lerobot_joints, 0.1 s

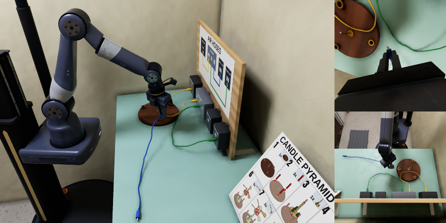R joints -7 28 94 11 50 -52, 496 88 113, 11 16 -98, 80 -60 0, 12. Torso joints 448. Base. Camera 635 -925 776, -10 84 -54, 100 9 -4
{"j1.pos": -7.3, "j2.pos": 28.3, "j3.pos": 94.2, "j4.pos": 10.5, "j5.pos": 50.2, "j6.pos": -51.9, "grip.pos": 11, "t1.pos": 448.3, "forward.pos": 0.0, "left.pos": 0.0, "turn_left.pos": 0.0}

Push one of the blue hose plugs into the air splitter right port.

{"j1.pos": -11.3, "j2.pos": 33.4, "j3.pos": 87.3, "j4.pos": 7.5, "j5.pos": 49.4, "j6.pos": -33.1, "grip.pos": 0, "t1.pos": 448.4, "forward.pos": 0.1, "left.pos": 0.0, "turn_left.pos": 0.0}
